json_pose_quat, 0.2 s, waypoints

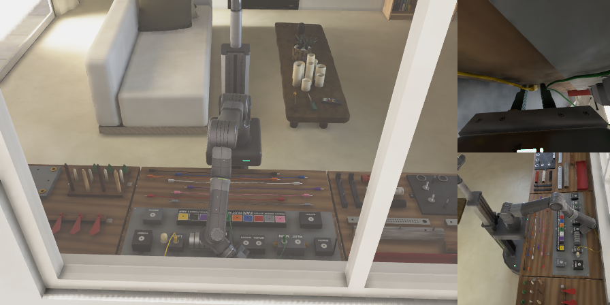R 775 82 15, 40 72 -57, -88 48 0, 27. Base. Camera 1789 10 1422, -78 -2 -63, -2 100 0
{"arm": {"position": [0.775, 0.082, 0.015], "rotation": [0.397, -0.451, 0.764, 0.234], "gripper": 0.027}, "base": [0.000, 0.000, 0.000]}

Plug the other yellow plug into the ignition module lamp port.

{"arm": {"position": [0.775, 0.082, 0.014], "rotation": [0.397, -0.452, 0.764, 0.234], "gripper": 0.000}}
